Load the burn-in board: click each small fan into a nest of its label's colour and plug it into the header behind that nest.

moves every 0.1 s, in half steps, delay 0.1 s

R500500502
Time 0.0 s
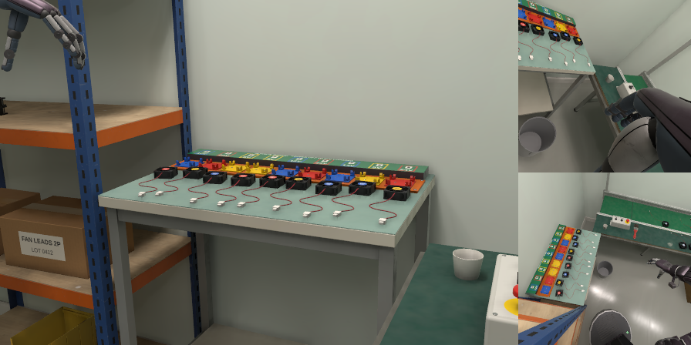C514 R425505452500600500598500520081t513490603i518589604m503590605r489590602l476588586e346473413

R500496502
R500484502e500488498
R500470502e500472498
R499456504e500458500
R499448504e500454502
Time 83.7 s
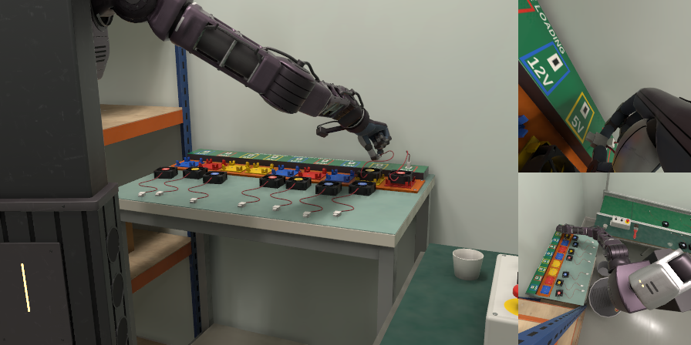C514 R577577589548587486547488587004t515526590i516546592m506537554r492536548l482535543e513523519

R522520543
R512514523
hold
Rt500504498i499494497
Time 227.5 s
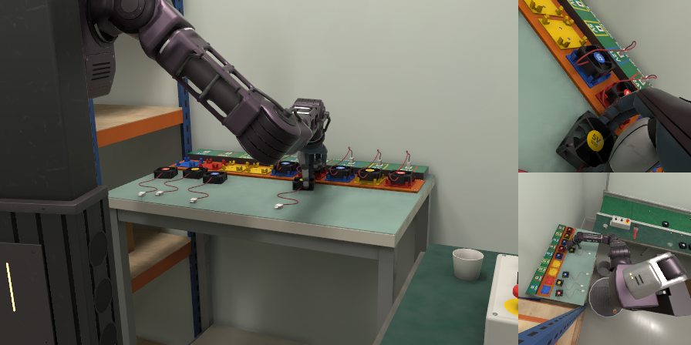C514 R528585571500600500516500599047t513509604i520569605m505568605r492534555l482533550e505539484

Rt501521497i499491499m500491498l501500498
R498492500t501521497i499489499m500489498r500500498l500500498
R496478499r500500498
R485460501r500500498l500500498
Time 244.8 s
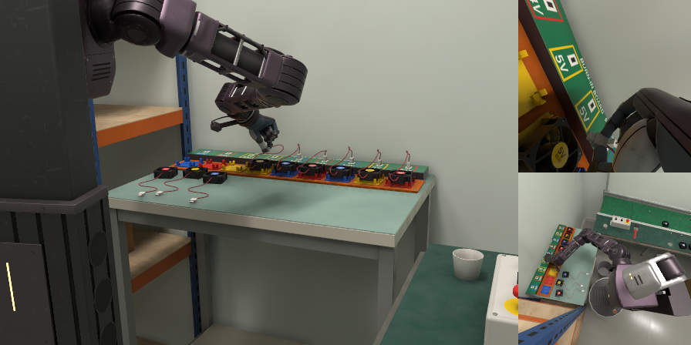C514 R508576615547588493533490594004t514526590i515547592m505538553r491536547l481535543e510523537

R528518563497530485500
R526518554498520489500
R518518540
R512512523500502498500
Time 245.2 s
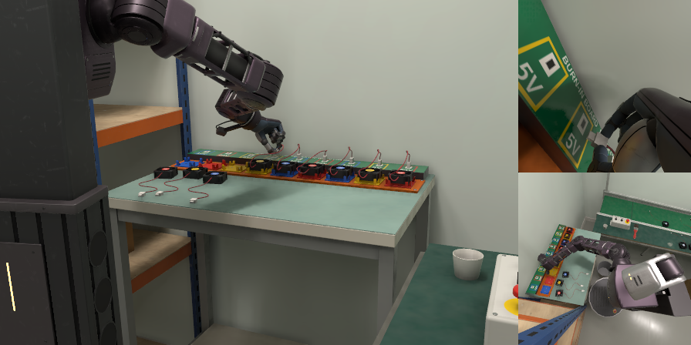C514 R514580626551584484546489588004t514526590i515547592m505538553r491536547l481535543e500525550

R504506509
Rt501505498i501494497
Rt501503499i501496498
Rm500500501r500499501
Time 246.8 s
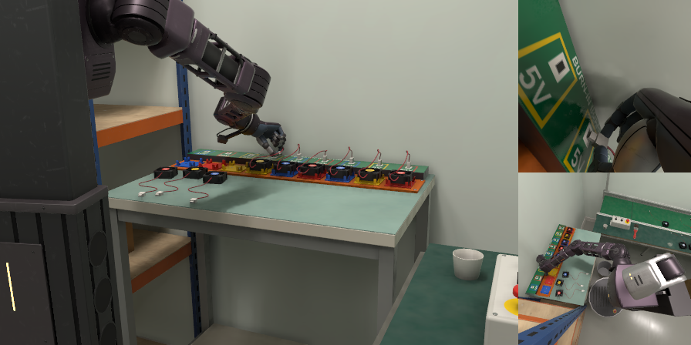C514 R514582628559579480545488588004t514526590i516547592m505538555r491535549l482535544e494526553

Rt501506497i501494496m500500498l500500499
Rt502507497i501493496r500501498
Ri501492495
R494502501
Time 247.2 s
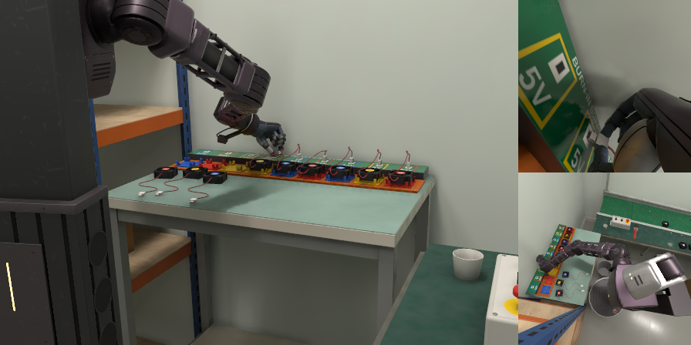C514 R514582628559579480545488588004t514526590i515548592m505538553r491536547l482535543e494526553

R492502500
R489500502l500501500
R487500505
R487500505
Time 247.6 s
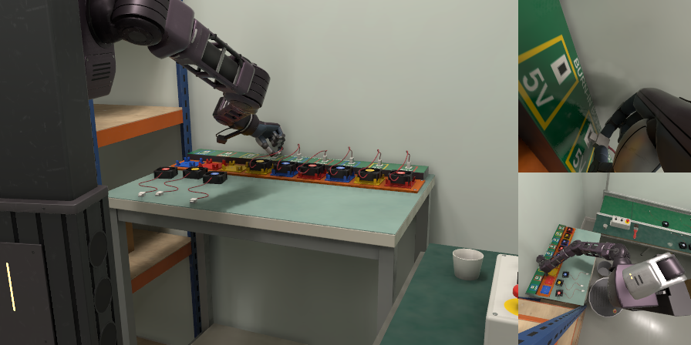C514 R513582628559579480546488588004t514526590i515548592m505538553r491536547l482535543e494526554

R487500505
R487502505
hold
hold
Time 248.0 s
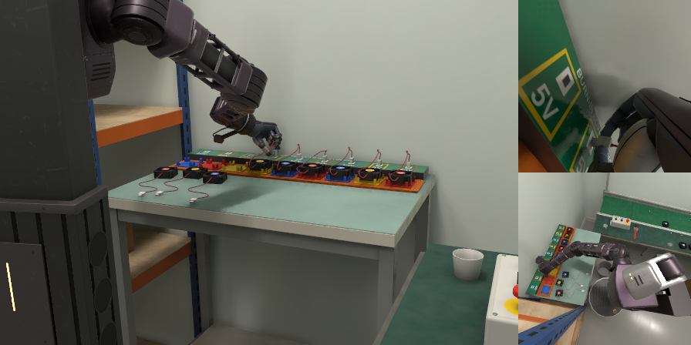C514 R511582629559579481545488588004t514526590i515548592m505538553r491536547l481535543e492526555

R498504500
hold
R498504498
hold
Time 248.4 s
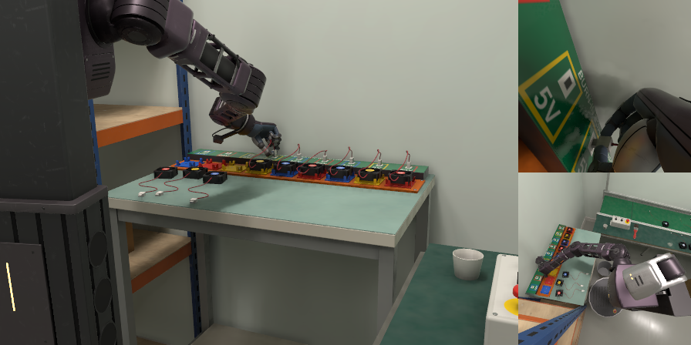C514 R511582629559579481545488588004t514526590i515548592m505538553r491536547l481535543e492527555

hold
Rt502510496i502490494
R498504498502500500500t503518491i504483489m500500501r500499501l501499501
Rt504524485i505478482
Ri506478481m500500499
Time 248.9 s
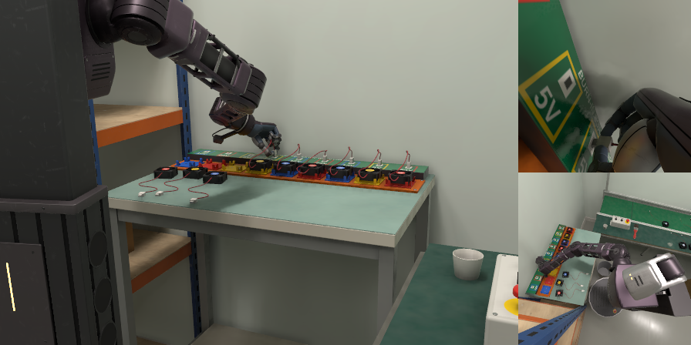C514 R511582629559579481545487588004t514526590i515548592m505538554r492536548l482535543e493527554

Rt505525483i506476480m500500499r500501499l500500499
R498506498500500498500
R498512498502500498500
R498516498502500498500
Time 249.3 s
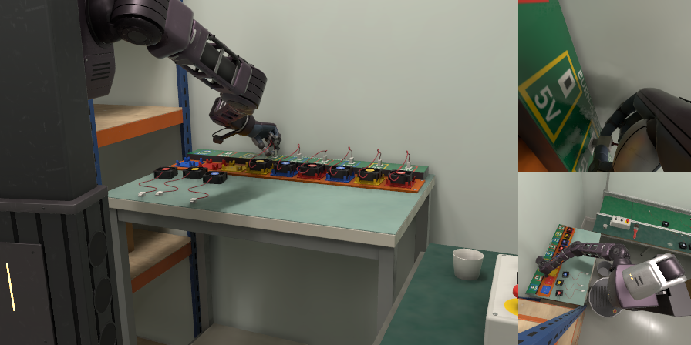C514 R511582629559579482545486588003t514527590i515548592m505538553r492536547l482535543e492527554

R498520498502500498500
R498520498502500498500
R498520498t505525483i506475479
R498518498
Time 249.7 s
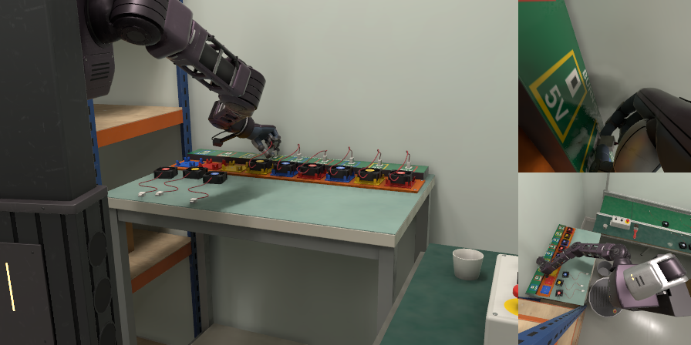C514 R511583629560578484545483588003t513528590i515549593m505538553r492536547l482535543e492528554

R498518498500500500500
hold
R500512498
R500506498
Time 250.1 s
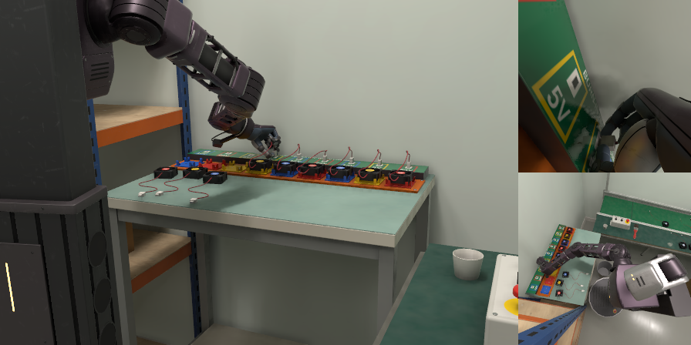C514 R511583629560579485545482587003t512528590i515549593m505538553r492536547l482535543e492528554

hold
hold
R500504498498500500500i506475479
R500500498t504519489i504480485m500500502r500499501l500500501
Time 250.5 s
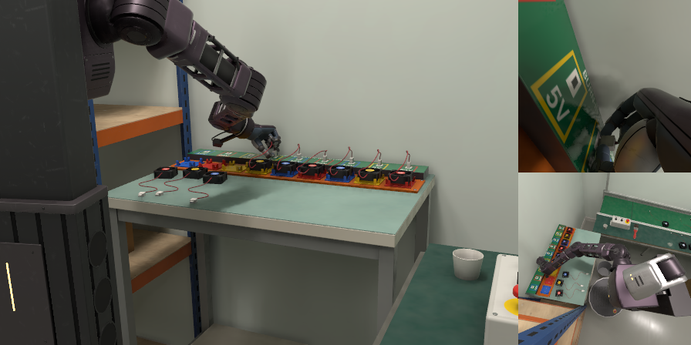C514 R511583629560579485545483588003t513528590i515549593m505538553r492536547l482535543e492528554

R500500498496500501500t503507497i502493495m500500505r500499502l501499504
R500498498t502498500i500504498m500498507r500498507l501498505
R500496498t502496501i499506499m500499507l500499505
R500492498i498507499m500500506
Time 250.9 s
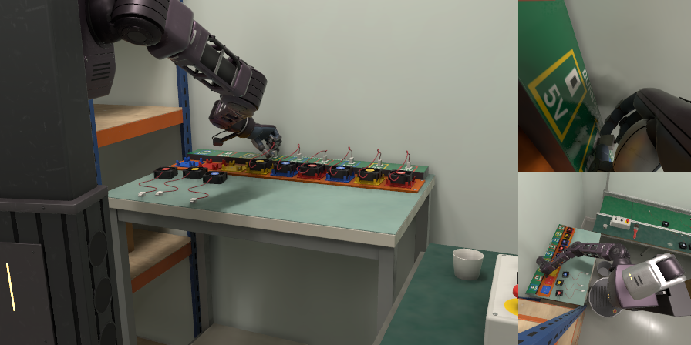C514 R511583629559579483545485588005t514526590i516552591m505536560r492534553l482533548e493528554

R498480500i498504500m500501504
R498470500t500499500i499501500m500500501r500500502l500500501
R498474500
hold
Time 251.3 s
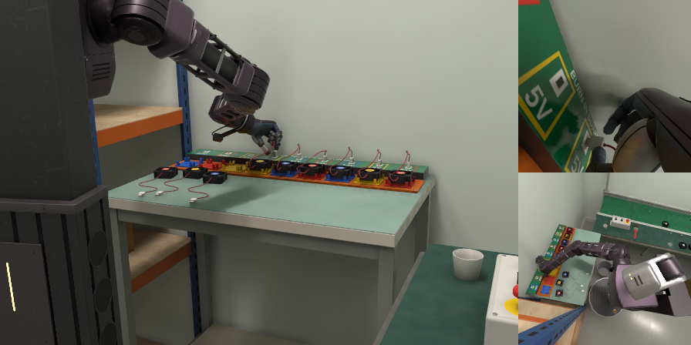C514 R511579628559579483545485588009t515524591i515555591m505536563r492534555l482533549e494526553

hold
hold
R503494496t500505500i501496500e506492501
R506492493
Ri501495500
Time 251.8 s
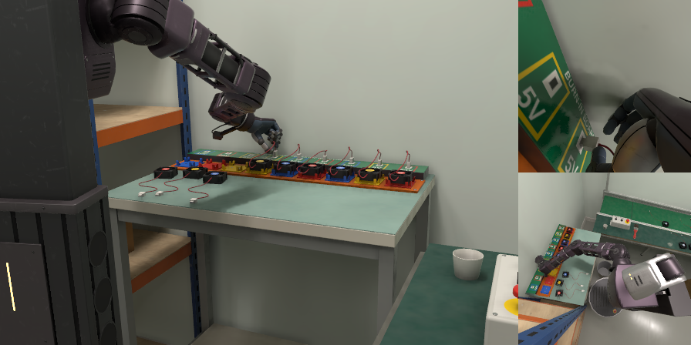C514 R512578628560579483545485588006t515526591i515553591m505536563r492534556l482533550e496525553

Ri500495500
Ri500495500
Rt499496500i500495500
Ri501495500
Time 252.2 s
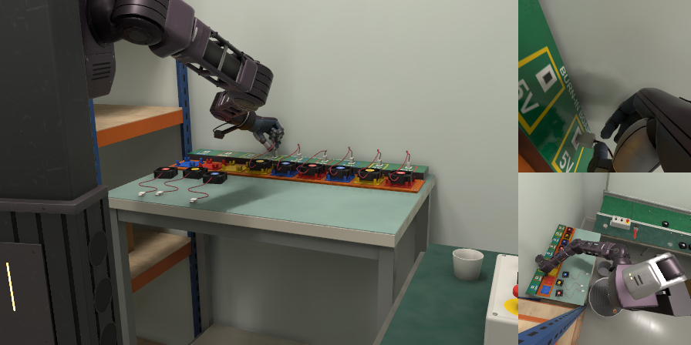C514 R512578628559579483545485588000t515529591i515547592m505536563r492534556l482533550e496525553

Rt500497500i501495500
Ri501495499
Rt500502499i500499499
Rt500506498i500497497m500500499r500500499
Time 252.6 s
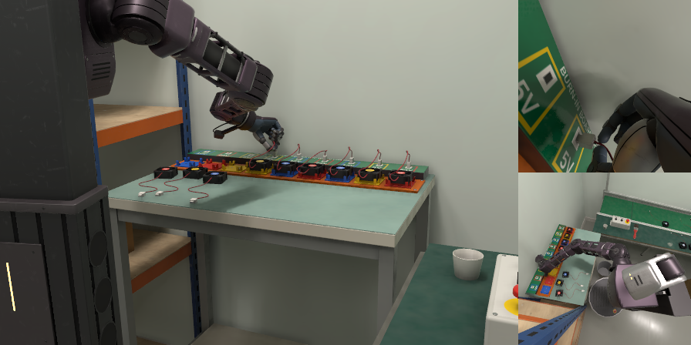C514 R512578628559579483545485588000t515526590i517541591m505536563r492534556l482533550e496525553

Rt501510496i501494495m500500497r500500497l501500498
Rt501511496i502492495
Rt501510496i501492495m500500497
Ri502492495m500500497r500500498l501500498
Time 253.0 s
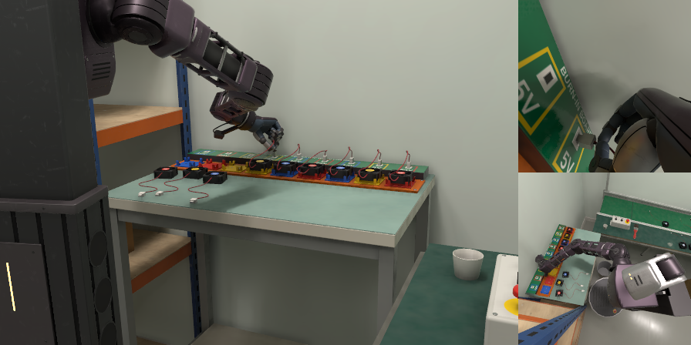C514 R512578628559579483545485588000t515531589i517539590m506536560r492534553l482533548e496525553

R496496497t501510496r500500498
Ri502491494m500500497r500500498l500500498
Rr500500498l500500498
R498498498t501510494m500500497r500500498
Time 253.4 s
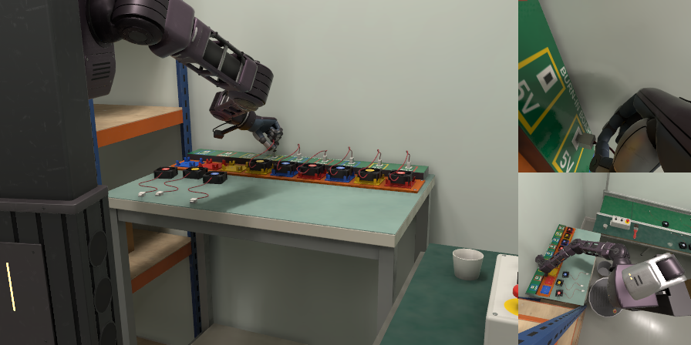C514 R512578628559579483545485588000t514531590i517539591m506536556r492534551l482533546e496525553

Rr500500498l500501498
Rr500500498
Rt501510494m500501499
Rt501506497i501497497m500500501r500500501l500500501
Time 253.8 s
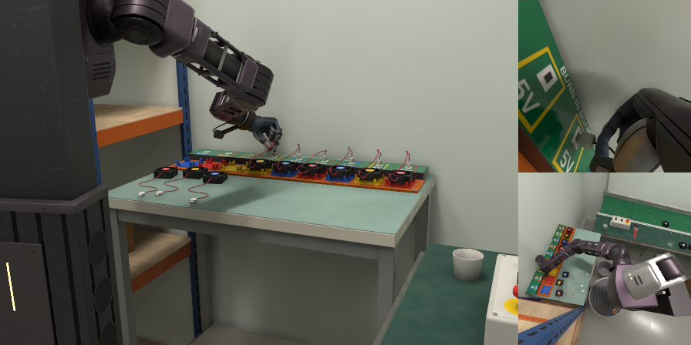C514 R512578628559579483545485588000t514531590i517539591m506537554r492534548l482534544e496525553

R498496500t500498499i499508500m500500504r500501504l500499503
Rt500494500i498514501m500500508r500500505l500499506
Rt500492500i498514501r500500503
Rt500494501r500500502
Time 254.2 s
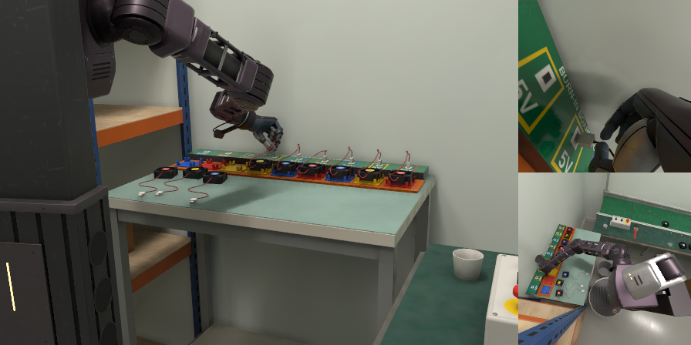C514 R512577628559579483545485588005t514527590i515552591m506537561r492534553l482533549e496525553

Rt500498500i500503500r500500502
hold
R498498498
R498496498
hold
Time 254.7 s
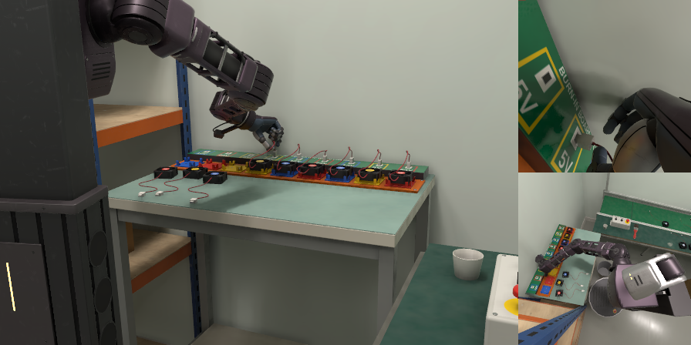C514 R512577628559579483545485588009t514525590i515555591m506537562r492534555l482533550e496525553

R498496500
hold
hold
R496498497i500499500
R495498495t500504500i500495500
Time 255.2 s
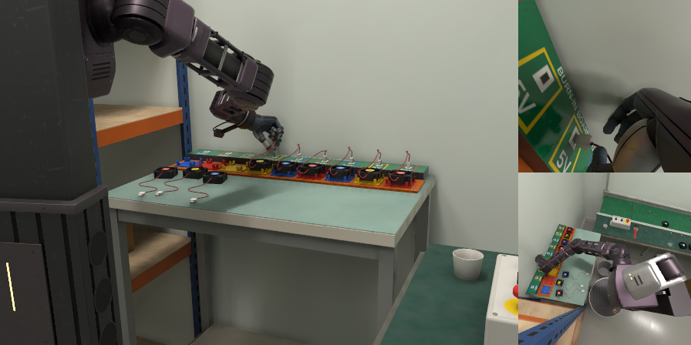C514 R512577628559579483545485588009t514525590i515554591m506537562r492534555l482533550e496525553

R494500491
Ri500495500
Ri500495500
Rt500501500i500495500
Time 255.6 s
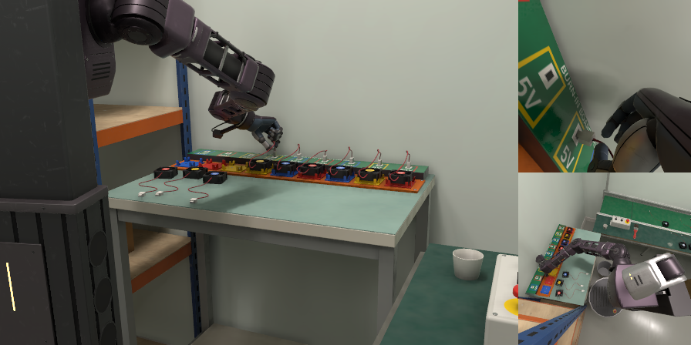C514 R512577627559579483545485588002t514528590i515548592m506537562r492534555l482533550e497525552

Rt500497500i501495500
Ri501495500
Rt500502500i500498499
Rt500504501i500498500
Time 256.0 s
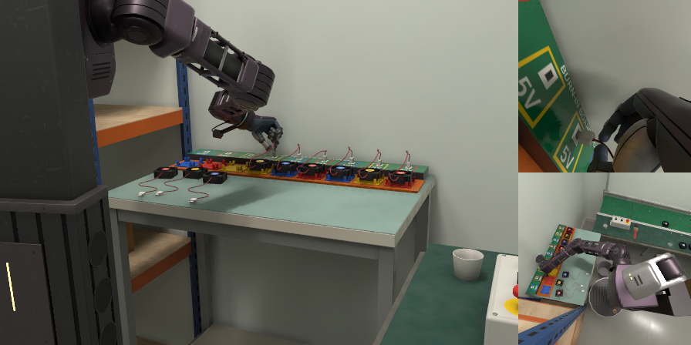C514 R512577627559579483545485588001t514527590i516543592m506537562r492534555l482533550e497525552

Ri500496499
Rt500505500i501496499
Rt500505500
Rt500505500
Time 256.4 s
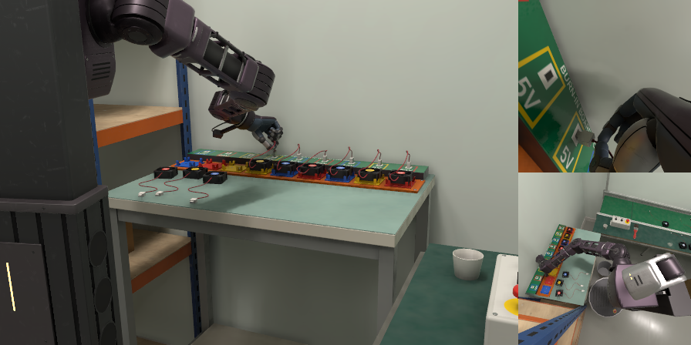C514 R512577627559579483545485588000t514532591i517541592m506537562r492534555l482533550e497525552

Rt500505500
R498504502t501504497i501496497
R499508506t501508494i501492494m500500498r500500498l500500498
R500512508t502511493i501489492m500500497l501500498
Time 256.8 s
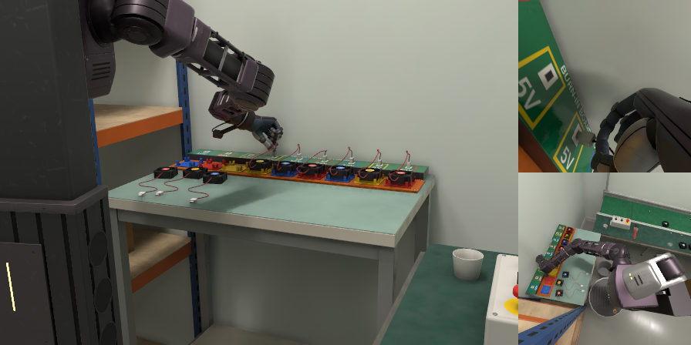C514 R512578627559579483545485588000t515533591i518540591m506537561r492534554l482533549e496525553

R500514508r500500497
R501520506m500500497l501500498
R499526504r499500498
R500534502m500500497r499500498l500500498
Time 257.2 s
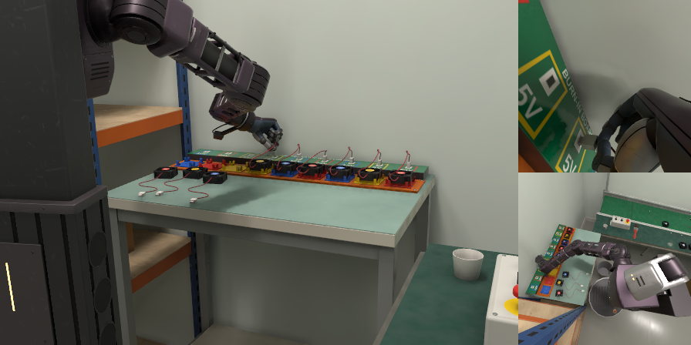C514 R512578628560579484545484588000t513534590i517541591m506537558r492534552l483533547e494525554

R500538502r500500498l500500498
R502528500m500500498r500500498
R500526498t503510495m500500498r500501498l500500498
R500516498m500500498
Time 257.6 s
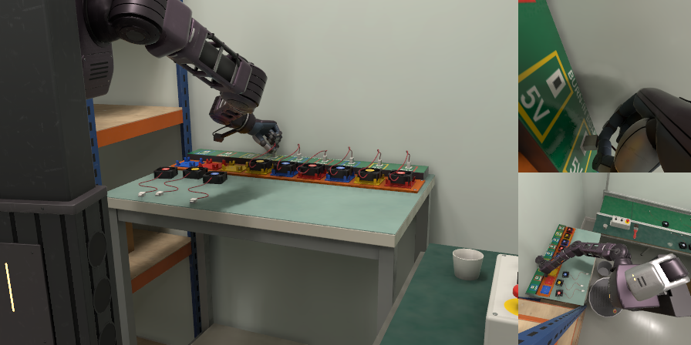C514 R512580629559579484545484588000t513534589i517541590m506537555r492534549l482533545e493526554

R500504500m500500498l500501499
R500498500m500501498r500501499
R500496500
Rr500501499l500501499
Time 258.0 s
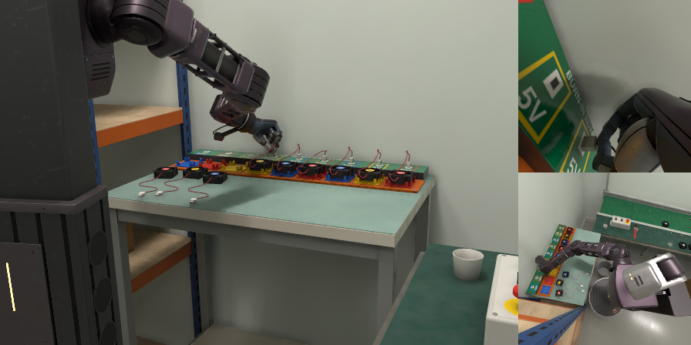C514 R512579629559579483545485588000t513534590i516541591m506538553r492535548l482534544e494526554

hold
R498500500
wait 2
R498500498i502490493
R496500497t502505497i501496496m500499503r500500501l500500501
R495498497t501496500i499507500m500499505r500499503l500499503
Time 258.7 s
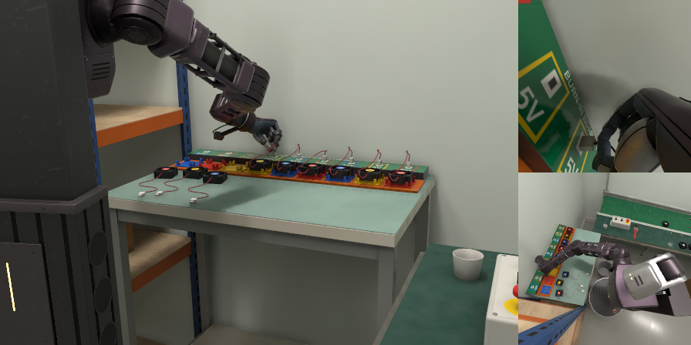C514 R512579629559579483545485588000t513534590i516541591m506538552r492536547l482535543e494526554

R495498497t501491502i498513501m500499506r500498507l501498506
R495498497t501489502i498514501r500499504l500499504
R496496497t501493501i499508501
Rm499500504r500500502l500500501
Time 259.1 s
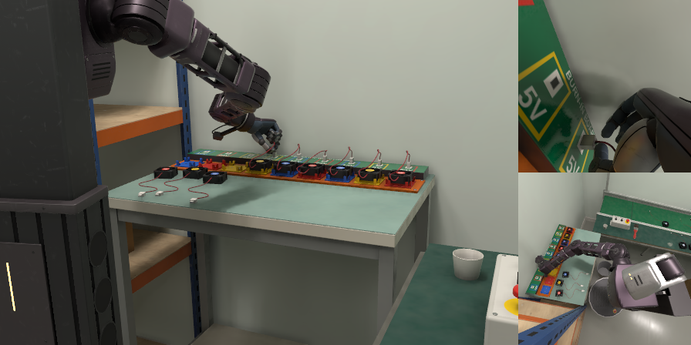C514 R511579628559579483545485588007t514525591i515554592m506537559r492534553l482533548e494526553

R496494497t500500499
R492488498l501500501
R483478503m500500501r500500501l500500501e504482509
R469474510500498502500l500500501e508444530
